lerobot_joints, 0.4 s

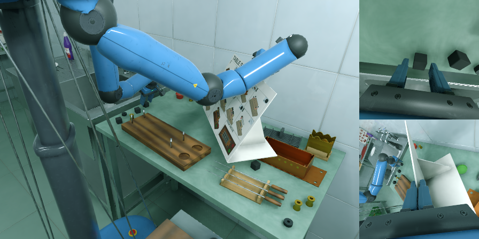R joints -9 48 66 56 -111 143, 617 46 351, -24 75 -62, 85 -13 -50, 7. L joints 46 -7 102 -22 -89 74, 252 519 37, -21 34 -92, -86 -51 0, 46. Torso joints 830. Base. Camera 132 -819 704, 20 83 -51, 97 -23 0
{"right_j1.pos": -9.1, "right_j2.pos": 47.6, "right_j3.pos": 65.8, "right_j4.pos": 56.3, "right_j5.pos": -111.0, "right_j6.pos": 143.5, "right_grip.pos": 7, "left_j1.pos": 46.3, "left_j2.pos": -6.6, "left_j3.pos": 102.0, "left_j4.pos": -22.4, "left_j5.pos": -89.1, "left_j6.pos": 73.7, "left_grip.pos": 49, "t1.pos": 830.4, "forward.pos": 0.0, "left.pos": 0.0, "turn_left.pos": 0.0}

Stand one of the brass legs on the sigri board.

{"right_j1.pos": -9.1, "right_j2.pos": 47.8, "right_j3.pos": 65.5, "right_j4.pos": 56.4, "right_j5.pos": -111.0, "right_j6.pos": 143.5, "right_grip.pos": 0, "left_j1.pos": 40.0, "left_j2.pos": -3.2, "left_j3.pos": 103.9, "left_j4.pos": -22.0, "left_j5.pos": -89.5, "left_j6.pos": 61.9, "left_grip.pos": 49, "t1.pos": 830.5, "forward.pos": 0.1, "left.pos": 0.0, "turn_left.pos": 0.0}
